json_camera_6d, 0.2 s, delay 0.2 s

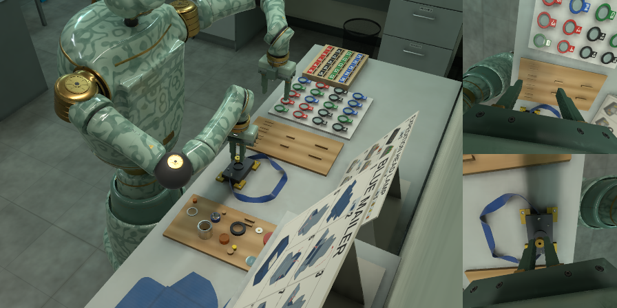R 19 7 1427, 0 74 68, -94 -23 26, 17. L 146 -202 1535, 1 73 68, 86 33 -38, 68. Base. Camera 1049, -2 -73 -68
{"right": {"position": [0.019, 0.007, 1.427], "rotation": [-0.348, 0.634, -0.690, -0.937, -0.233, 0.259], "gripper": 0.017}, "left": {"position": [0.146, -0.202, 1.535], "rotation": [0.502, -0.593, 0.629, 0.865, 0.332, -0.377], "gripper": 0.068}, "base": [0.000, 0.000, 0.000]}

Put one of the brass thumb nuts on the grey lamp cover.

{"right": {"position": [0.043, -0.009, 1.470], "rotation": [-0.096, 0.675, -0.731, -0.995, -0.053, 0.081], "gripper": 0.009}, "left": {"position": [0.145, -0.202, 1.535], "rotation": [0.502, -0.593, 0.630, 0.865, 0.332, -0.377], "gripper": 0.068}, "base": [0.000, 0.000, 0.000]}
